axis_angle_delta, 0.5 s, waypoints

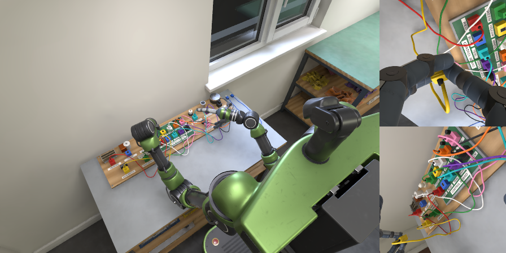R 563 -69 1026, 68 37 -63, -45 -47 -76, 126, tips 0 -75 146, 12 74 146, -12 74 146. L 602 222 1022, 5 -18 -98, 85 -50 14, 0, tips 0 8 145, 12 2 143, -12 -16 146. Base. Camera -51 446 1995, 51 -33 -79, -56 -83 -2

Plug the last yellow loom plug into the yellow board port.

right position: 0.0 0.0 0.0; thumb: 0.0 0.0 0.0; index: 0.0 0.0 0.0; middle: 0.0 0.0 0.0
left position: 10.2 -5.1 -5.7; rotation: -0.99 0.14 0.05 8.0; thumb: 0.0 -2.5 -1.4; index: 0.0 1.4 -1.0; middle: 0.0 3.2 -1.8
base: 0.0 0.0 0.0
